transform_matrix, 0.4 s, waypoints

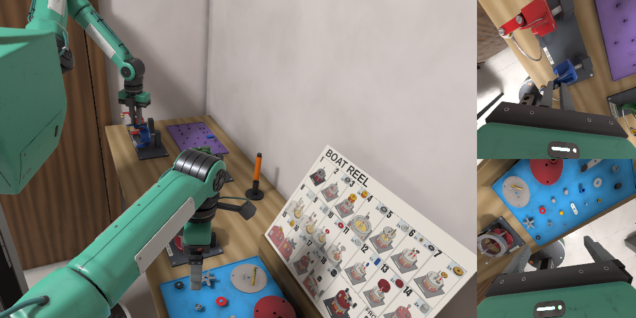R 517 -256 999, 0 0 -100, 0 -100 0, 110. L 246 526 934, -1 1 -100, 96 -26 -1, 14. Base. Camera 530 -764 1536, 9 86 -50, 100 -6 8
right matrix: 1.000 0.000 -0.002 0.517 0.000 -1.000 0.001 -0.256 -0.002 -0.001 -1.000 0.999; gripper: 0.110
left matrix: 0.263 0.965 -0.005 0.246 0.965 -0.263 0.005 0.526 0.004 -0.006 -1.000 0.934; gripper: 0.014
base: 0.000 0.000 0.000

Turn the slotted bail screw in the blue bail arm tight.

right matrix: 1.000 0.000 -0.001 0.517 0.000 -1.000 0.001 -0.256 -0.001 -0.001 -1.000 0.999
left matrix: -0.586 0.810 -0.004 0.245 0.810 0.586 0.005 0.526 0.006 0.000 -1.000 0.935; gripper: 0.013
base: 0.001 0.000 0.000
